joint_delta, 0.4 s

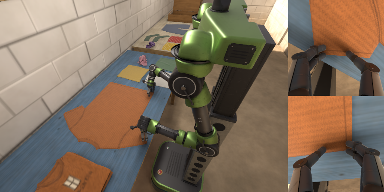R joints 24 -4 102 40 -110 79, 411 -294 825, 0 0 -100, -5 -100 0, 50, tips 0 -34 146, 12 33 147, -12 33 147. L joints -2 -31 123 34 -71 119, 299 153 824, -1 0 -100, 53 -85 0, 50, tips 0 34 145, 12 -33 146, -12 -33 146. Torso joints 669. Base. Camera 54 693 1725, 30 -69 -67, -93 -38 -2

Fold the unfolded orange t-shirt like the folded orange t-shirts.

R498500484495513488501t500500500i500500500m500500500 L504500484507515488500t500500500i500500500m500500500 B500500500
